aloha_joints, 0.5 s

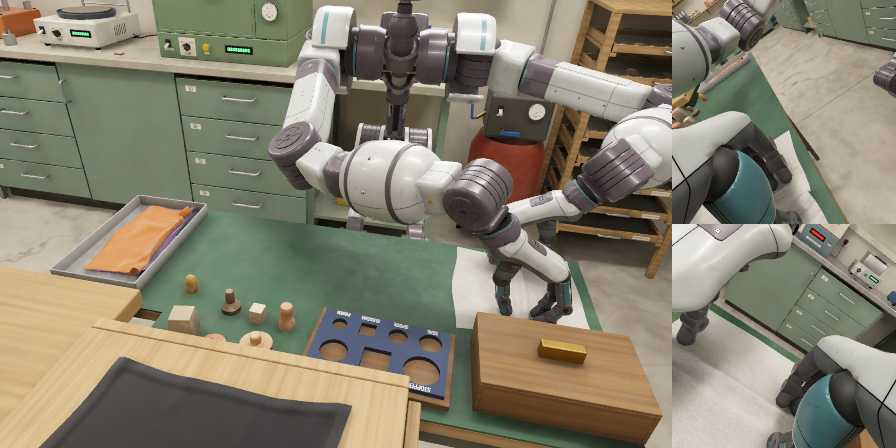R joints 109 1 -64 63 81 -72 -32, 831 264 20, 1 0 -100, 9 100 0, 30, tips 22 33 153, 30 84 154, 6 84 154. L joints 113 65 -78 103 117 -72 -62, 672 277 20, 0 0 -100, 8 100 0, 34, tips 21 -30 153, 30 -84 154, 6 -85 154. Torso joints 271. Camera 1501 22 576, -84 -11 -53, -15 99 3
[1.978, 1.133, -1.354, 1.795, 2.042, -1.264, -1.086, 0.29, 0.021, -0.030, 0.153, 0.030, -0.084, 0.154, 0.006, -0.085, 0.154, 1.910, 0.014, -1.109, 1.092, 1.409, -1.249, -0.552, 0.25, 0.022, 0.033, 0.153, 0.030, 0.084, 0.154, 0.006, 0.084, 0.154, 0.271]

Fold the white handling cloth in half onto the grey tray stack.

[1.973, 1.133, -1.357, 1.792, 2.039, -1.262, -1.089, 0.03, 0.023, -0.050, 0.149, 0.030, -0.071, 0.152, 0.006, -0.078, 0.152, 1.907, 0.013, -1.112, 1.087, 1.408, -1.250, -0.556, 0.03, 0.023, 0.051, 0.148, 0.030, 0.072, 0.152, 0.006, 0.077, 0.152, 0.271]
